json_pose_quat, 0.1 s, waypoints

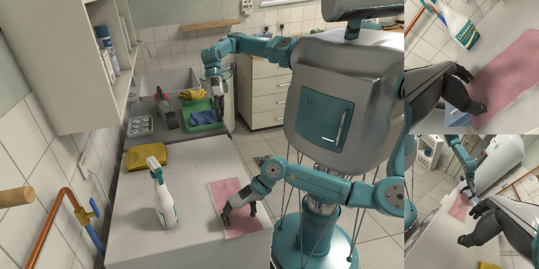R 352 -296 1098, 1 0 -100, 50 86 0, 60, tips 16 10 125, 21 84 125, 4 84 125. L 501 25 879, 2 -1 -100, -95 30 -2, 72, tips 15 -3 124, 21 -90 126, 4 -91 126. Base. Camera 821 461 1555, -38 -76 -53, -86 50 -10
{"right": {"position": [0.352, -0.296, 1.098], "rotation": [0.003, 0.262, 0.965, -0.001], "gripper": 0.060, "thumb": [0.016, 0.010, 0.125], "index": [0.021, 0.084, 0.125], "middle": [0.004, 0.084, 0.125]}, "left": {"position": [0.501, 0.025, 0.879], "rotation": [0.004, -0.593, 0.805, -0.009], "gripper": 0.072, "thumb": [0.015, -0.003, 0.124], "index": [0.021, -0.090, 0.126], "middle": [0.004, -0.091, 0.126]}, "base": [0.000, 0.000, 0.000]}

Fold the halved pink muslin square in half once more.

{"right": {"rotation": [0.004, 0.255, 0.967, -0.001], "thumb": [0.016, 0.009, 0.125]}, "left": {"position": [0.495, 0.008, 0.869], "index": [0.021, -0.091, 0.125], "middle": [0.005, -0.091, 0.126]}}
